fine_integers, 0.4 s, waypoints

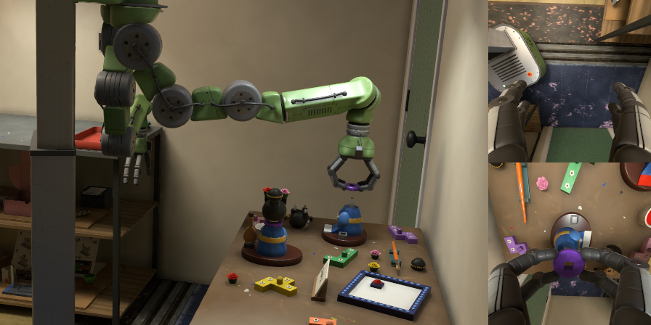R 644 -298 935, -1 1 -100, -94 33 2, 30, tips 18 -24 130, 18 22 130, -18 21 130, -18 -23 130. L 174 462 774, 0 0 -100, 42 91 0, 126, tips 18 74 147, 18 -74 147, -18 -74 147, -18 74 147. Base. Camera -89 -1779 1385, 27 93 -23, 96 -27 6
64369,-29798,93484,18160,-25613,-301,2976,1843,-2390,12969,1842,2186,12970,-1842,2105,12979,-1842,-2305,13005,17440,46150,77447,-6738,-30674,11,12610,1840,7398,14659,1842,-7407,14654,-1842,-7408,14654,-1842,7405,14655,0,0,0

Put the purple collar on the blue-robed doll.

65073,-29801,92624,18488,-25466,-234,2746,1843,-2358,13034,1842,2086,12970,-1842,2006,12980,-1842,-2003,12904,17392,46102,77381,-6749,-30697,-68,12610,1840,7398,14658,1842,-7407,14654,-1842,-7408,14654,-1842,7405,14655,8,-29,2
